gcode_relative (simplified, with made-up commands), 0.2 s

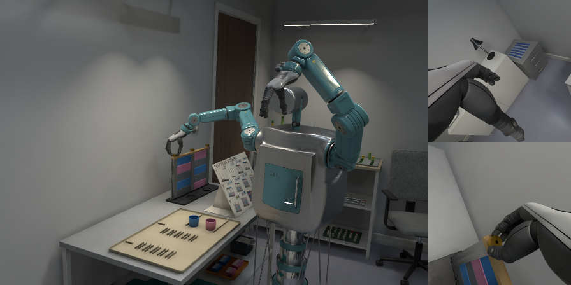R 155 -710 282, 0 0 -100, 77 -64 0, 19, tips 15 30 124, 22 63 126, 4 64 125. L 479 184 624, 0 0 -100, -100 0 0, 96, tips 15 12 123, 21 -106 124, 4 -106 125. Base. Camera 1499 912 750, -70 -69 -18, -70 71 4

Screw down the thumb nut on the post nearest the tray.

T1 G91 G1 X0.4 Y-0.1 Z0.1 A0.2 B0.1 C-16.0 S4.1
